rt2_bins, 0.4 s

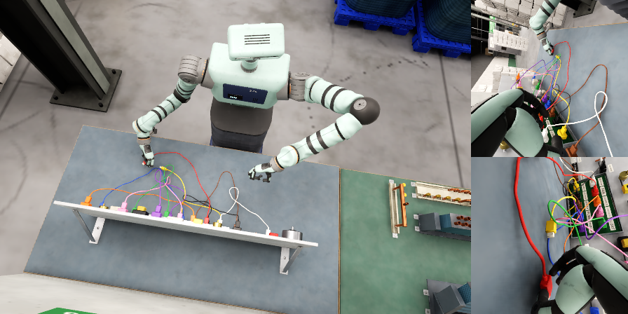R 383 -441 5, 39 -32 -86, 75 66 9, 14, tips 14 20 90, 14 58 92, 5 37 62. L 448 118 222, 50 -1 -87, 0 100 -1, 20, tips 14 -17 91, 14 -62 92, 5 -37 62. Base. Camera 764 1 1290, -36 0 -93, -15 99 6

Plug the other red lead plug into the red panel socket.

0 128 128 126 128 128 128 232 128 133 128 128 125 128 128 128 128 128 128 128 128 128 128 193 128 128 128 128 128 128 128 128 128 128 128 128
